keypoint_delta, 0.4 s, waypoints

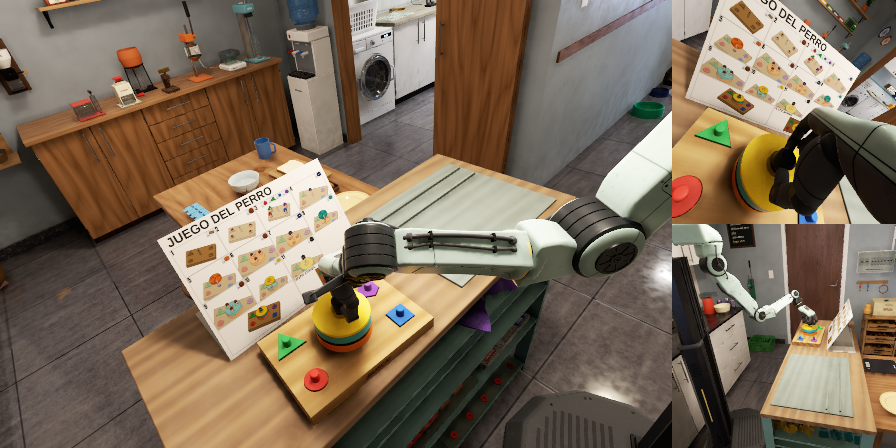R -66 579 504, -1 100 -1, -37 0 93, 15, tips 21 33 129, 23 78 130, 8 54 75, -14 52 67. Base. Camera 1590, -8 59 80, 99 13 0

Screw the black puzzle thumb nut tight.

R498500499489499494517499508t500499500i500501500m500499500r500499500 B500500500
